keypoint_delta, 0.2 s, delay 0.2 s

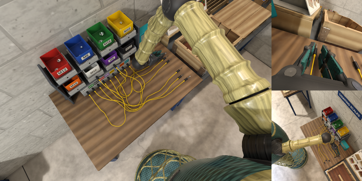R 160 943 695, 68 44 58, 65 0 -76, 23. Camera 984, -2 92 40, 100 2 0

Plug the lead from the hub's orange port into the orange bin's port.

R499509503499501499499501499
